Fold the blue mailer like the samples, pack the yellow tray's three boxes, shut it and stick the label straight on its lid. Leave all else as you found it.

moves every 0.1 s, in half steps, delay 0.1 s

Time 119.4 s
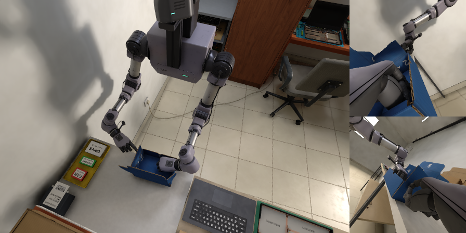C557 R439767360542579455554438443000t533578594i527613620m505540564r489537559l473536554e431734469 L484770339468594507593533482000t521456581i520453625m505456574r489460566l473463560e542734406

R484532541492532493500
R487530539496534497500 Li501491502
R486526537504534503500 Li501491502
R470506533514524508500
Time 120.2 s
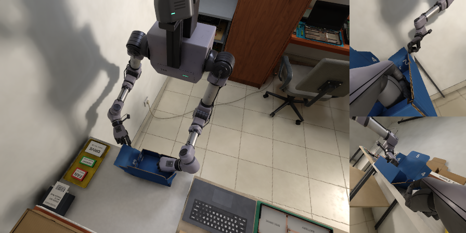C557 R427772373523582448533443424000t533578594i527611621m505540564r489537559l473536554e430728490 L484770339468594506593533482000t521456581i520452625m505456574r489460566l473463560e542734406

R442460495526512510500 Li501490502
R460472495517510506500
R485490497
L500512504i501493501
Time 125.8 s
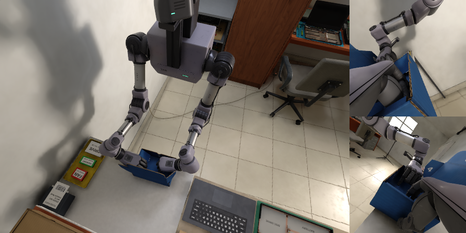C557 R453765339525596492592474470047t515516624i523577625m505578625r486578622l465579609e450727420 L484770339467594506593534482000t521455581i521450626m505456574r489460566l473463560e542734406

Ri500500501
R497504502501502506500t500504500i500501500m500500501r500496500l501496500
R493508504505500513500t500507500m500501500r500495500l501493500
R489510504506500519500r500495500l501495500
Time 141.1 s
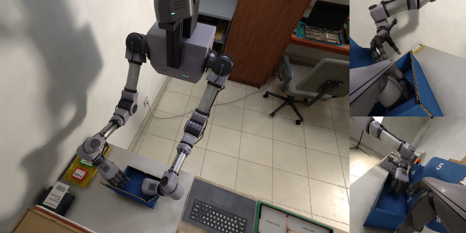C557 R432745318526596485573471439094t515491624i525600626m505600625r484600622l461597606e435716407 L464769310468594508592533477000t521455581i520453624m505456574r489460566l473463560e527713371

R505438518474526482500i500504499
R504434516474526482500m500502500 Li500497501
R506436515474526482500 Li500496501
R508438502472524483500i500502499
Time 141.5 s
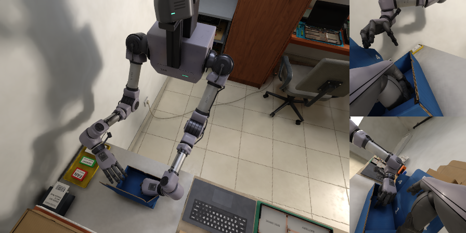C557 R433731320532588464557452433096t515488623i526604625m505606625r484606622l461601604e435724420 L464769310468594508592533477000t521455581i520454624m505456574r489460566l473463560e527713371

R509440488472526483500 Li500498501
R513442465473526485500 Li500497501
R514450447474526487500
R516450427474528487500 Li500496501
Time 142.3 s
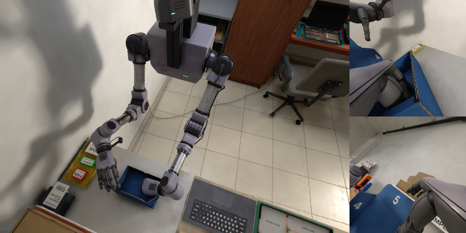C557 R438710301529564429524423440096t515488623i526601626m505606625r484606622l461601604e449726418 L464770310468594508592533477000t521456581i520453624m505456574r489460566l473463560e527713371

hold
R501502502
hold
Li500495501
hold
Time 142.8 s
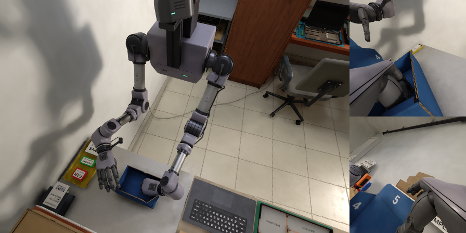C557 R438710302529564429524423441096t515488623i526601626m505606625r484606622l461601604e449726418 L464769310468594508592533477000t521456581i520453624m505456574r489460566l473463560e527713371

hold
Li501493502
hold
hold
hold
hold
Li501492502
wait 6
Li501492503
hold
Li501493502
Li500494502
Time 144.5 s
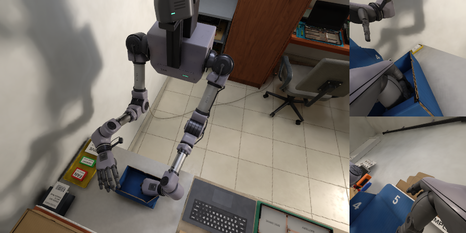C557 R438710302529564429524423441096t515488623i526601626m505606625r484606622l461601604e449726418 L464769310468594508592533477000t521456581i520452625m505456574r489460566l473463560e527713371

Li500496501
hold
Li500495502
hold
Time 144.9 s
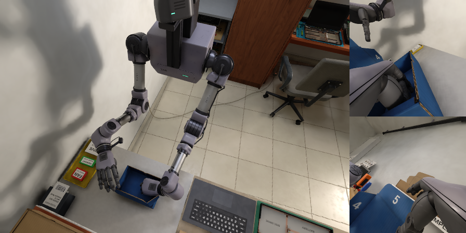C557 R438710302529564429524423441096t515488623i526601626m505606625r484606622l461601604e449726418 L464769310468594508592533477000t521455581i520452624m505456574r489460566l473463560e527713371

hold
hold
Li500496502
hold
hold
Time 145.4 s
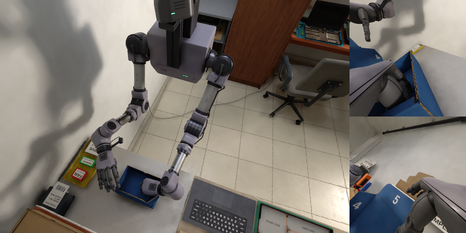C557 R438710302529564429524423441096t515488623i526601626m505606625r484606622l461601604e449726418 L464769310468594508592533477000t521455581i520452625m505456574r489460566l473463560e527713371

Li500495502
hold
hold
Li500496501
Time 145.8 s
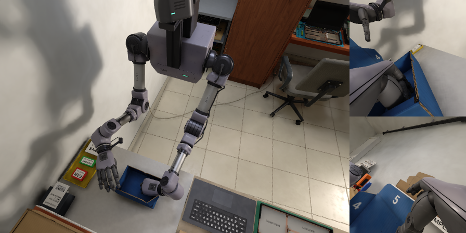C557 R438710302529564429524423441096t515488623i526601626m505606625r484606622l461601604e449726418 L464769310468594508592533477000t521455581i520453625m505456574r489460566l473463560e527713371

hold
hold
hold
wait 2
R493518488497502499500
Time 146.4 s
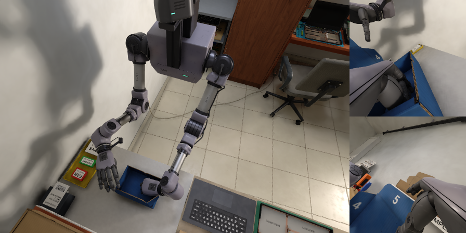C557 R438710302529564429524423441096t515488623i526601626m505606625r484606622l461601604e449726418 L464769310468594508592533477000t521455581i520452624m505456574r489460566l473463560e527713371

R487536477494502497500 Li500497501
R492540486489502497500
R502530508488502495500 Li500499500
R514524529488502495500
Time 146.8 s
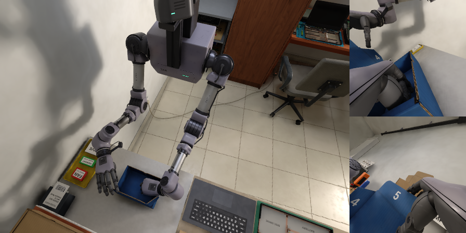C557 R436715298529560425522420444096t515488623i526606624m505606625r484606622l461601604e447726418 L464769310468594508592533477000t521455581i520453624m505456574r489460566l473463560e527713371

R518518540486500496500 Li500501500
R520516544485500494500
R522518543483500494500i499495502 Li500503499
R523522542477498492500i499494502 Li500504498
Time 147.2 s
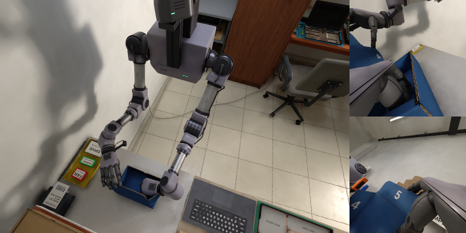C557 R439717304531550419518414453096t515488623i526609623m505606625r484606622l461601604e449730427 L463769310468594508592533477000t521455581i520454624m505456574r489460566l473463560e527713371

R524524539474498490500i499494502
R524528535471498489500i499494502 Li500505498
R522532531471500489500i500497501
R515536526480500493500i500502499 Li500506498
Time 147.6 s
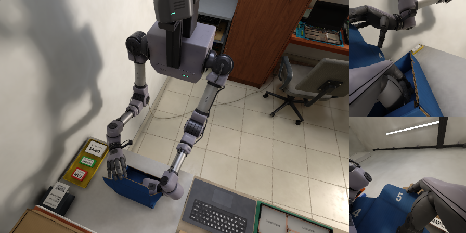C557 R444720311534532412512405470096t515488623i525601626m505608625r484606622l461601604e448734437 L463769310467594508591534477000t521455581i520455623m505456574r489460566l473463560e527714371

R511544524i500503499m500497500
R504552519508500502500i500502499m500495501 Li499508496
R499560514519500505500i500501500m500492502 Li500506497
R489552513527500508500m500489502r501491503
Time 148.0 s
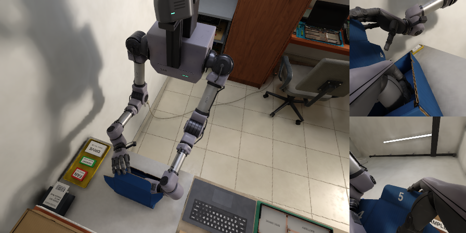C557 R446726316535524409510403478096t515488623i526606624m505613623r483613619l460601604e446735442 L463769310467594508591534477000t521455581i520456623m505456574r489460566l473463560e527714371

R482530512529500507500m500489502r501493502 Li499506497
R478520514530502509500m500489502 Li499507497
R477520513530502509500i500503499m500489502
R483520510530502509500i500503499
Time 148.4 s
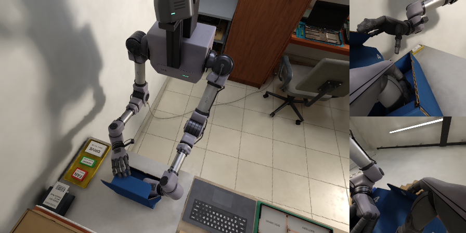C557 R443733318533542415516409461096t515488623i526604625m505608625r484607621l460601604e447735444 L463769310468594508591533477000t521455581i520456623m505456574r489460566l473463560e527713371

R490518506527502508500r500496501 Li500506497
R495514503519502505500i500501500
R497504504i500499500m500497500 Li500505497
R497474506508502502500m500499500r501495502
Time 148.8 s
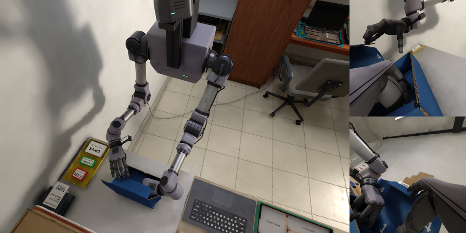C557 R440737319530557423521418447096t515488623i526606624m505602626r484607621l460601604e450735443 L463769310468594508591533477000t521456581i520456623m505456574r489460566l473463560e527713371

R493442508511500503500 Li500505497
R481418499518500504500m500501500 Li500506498
R469420497525502504500m500502500r500500499 Li500505498
R460454511531506499500m500503500r500503499 Li499507497
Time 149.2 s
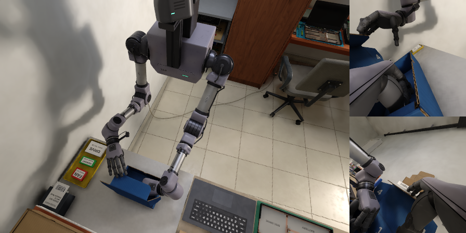C557 R438727320528564428523423441096t515488623i526605624m505602626r484602623l460601604e450734439 L463769310468594508591533477000t521455581i520456623m505456574r489460566l473463560e527713371

R458496531533510489500m500503499r500504499 Li500506497
R455516543534514483500m500503499 Li500504498
R455520543534514483500 Lt500499500
R457518538534514483500m500501500 Li500502499
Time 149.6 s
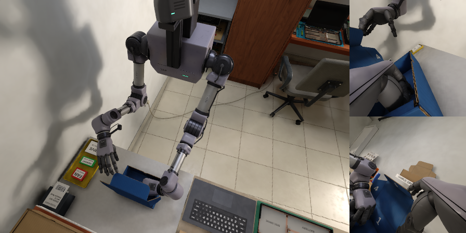C557 R429723325528577443515438423096t515488623i526606624m505606625r484606622l460601604e444733437 L463769310468594508591533477000t521457580i520457623m505456574r489460566l473463560e527713371

R456520536535512481500
R458522528534510479500
R459528521534510479500
R464532509531508478500
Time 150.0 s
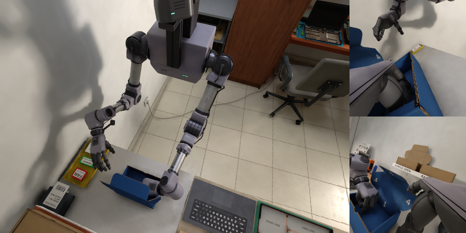C557 R420727332535585460501457410096t515488623i526605624m505607625r484606622l460601604e433732439 L463769310468594508592533477000t521456580i520456623m505456574r489460566l473463560e527713371

R469536497530504476500
R469542490531504474500
R470542487531504474500 Li500503498
R470542483528502475500
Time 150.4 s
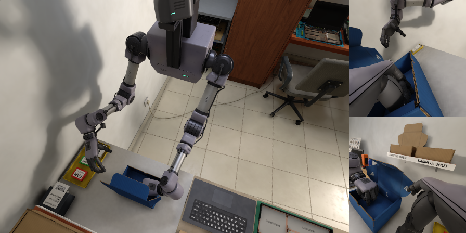C557 R413734333548585478491480402096t515488623i526605624m505607625r484606622l460601604e424728435 L463769310468594508592533477000t521456580i520456623m505456574r489460566l473463560e527713371

R471538473524502477500
R474530453517502486500 Li500502499
R484520434508502493500
R502512435 Li500503499
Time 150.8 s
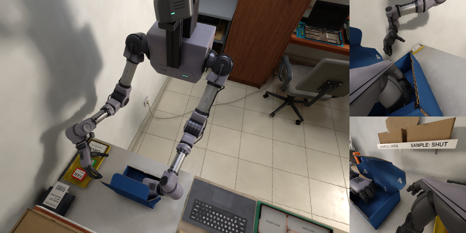C557 R407742327561579492488499401096t515488623i526605624m505607625r484606622l460601604e419721425 L463769310468594508592533477000t521456580i520456623m505456574r489460566l473463560e527713371

R521508452
R537504477 Li500505498
R544502496 Li499507497
R541504521 Li499508496
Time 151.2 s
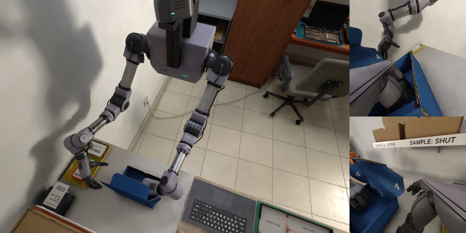C557 R410743316561579492488500401096t515488623i526605624m505607625r484606622l460601604e423717414 L463769310468594508592533477000t521456580i520455623m505456574r489460566l473463560e527713371

R534504541 Li499509496
R537504546
R546504536 Li499508496
R556502522 Li499508496
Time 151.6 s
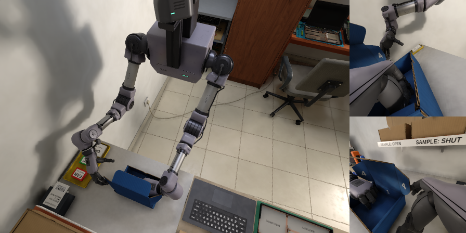C557 R418744323561579492487499401096t515488623i526607623m505607625r484606622l460601604e428723421 L462769310468594508591533477000t521456580i520458622m505456574r489460566l473463560e527713371

R560502510
R561500494i500497501 Li500504497
R556502485 Li500502498
R536500487i500497501 Li500503498
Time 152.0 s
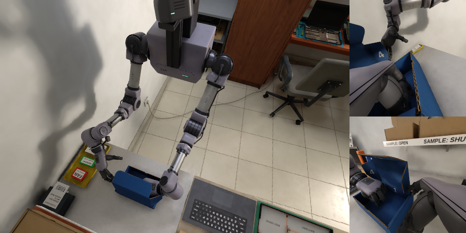C557 R428744325561579492487500401096t515488623i526606624m505607625r484606622l460601604e438727423 L463769310468594508592533477000t521456580i520460621m505456574r489460566l473463560e527713371

R514500497 Li500500501
R484502509i500497501 Li500499501
R460502518i500497501 L506512506
R439500522i500496501 L506492506i500501499
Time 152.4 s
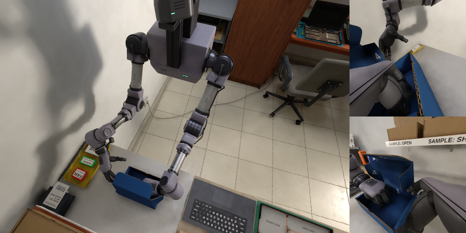C557 R431744324561579492487499401096t515488623i526603625m505607625r484606622l460601604e440727422 L463769310468595508592533477000t521456580i520462620m505456574r489460566l473463560e527713371

R435496527 L506468506i500499500
R450490553i500502500 L505436509i500496502
R470484574i500505499 L505422513i501492504
R487488560 L514424517502496499500i501493504
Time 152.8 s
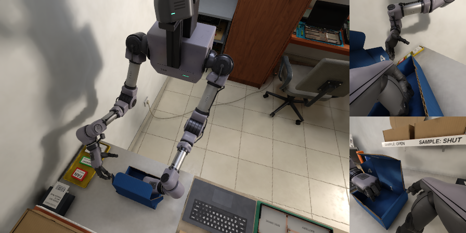C557 R420743330561579492488499401096t515488623i525601626m505607625r484606622l460601604e428727428 L464763311468595508592532477000t521456580i520460621m505456574r489460566l473463560e528716373

R498496524i500502499 L519440514501488497500
L530452504501478497500
L538468502500472496500
L544478505502468495500
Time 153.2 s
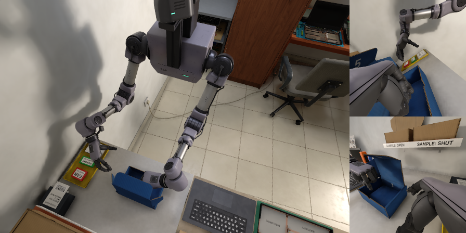C557 R418741338561579492488499401096t515488623i526603625m505607625r484606622l460601604e425728436 L468749313469595505594531485000t521456580i520454624m505456574r489460566l473463560e529721380

L544478505502466495500
L545478502502466495500
L542478502500466496500
L543480503499466494500
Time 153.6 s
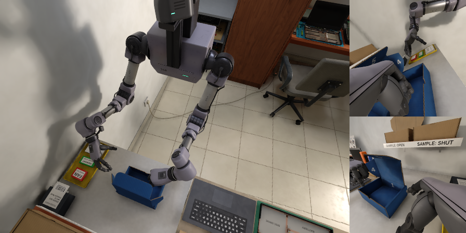C557 R418741338561579492488500401096t515488623i525601626m505607625r484606622l460601604e425728436 L477744314472596499596528508000t521456580i520454624m505456574r489460566l473463560e532726389

L540482503501468493500
L526488502500480496500
hold
L500500500500498500500
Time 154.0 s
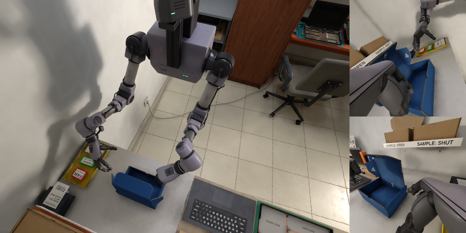C557 R418741338561579492488500401096t515488623i525601626m505607625r484606622l460601604e425728436 L485740314477597493593524528000t521456580i520454624m505456574r489460566l473463560e534729395

hold
hold
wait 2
R499500498
L497500499
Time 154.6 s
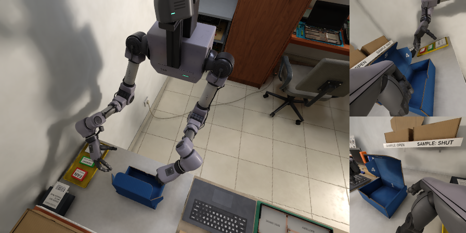C557 R418741338561579492488500401096t515488623i525601626m505607625r484606622l460601604e425728436 L485740314477597493593524529000t521456580i520454624m505456574r489460566l473463560e533729395

hold
hold
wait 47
Li500498501
Lt500499507i501488503m500500505r500500501
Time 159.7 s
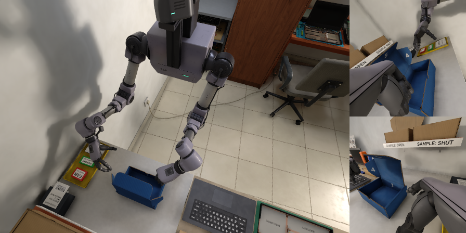C557 R418741338561579492488500401096t515488623i525601626m505607625r484606622l460601604e425728436 L485740314477597493593524529000t521456580i520454624m505456574r489460566l473463560e533729395

Lt498510531i502475505m500495524r500500516l501502506
Lt495535543i504456503m500471544r500486542l500498529
Lt495553533i505452497m500447543r497457553l495472547
Lm500450525r496442538l488440537
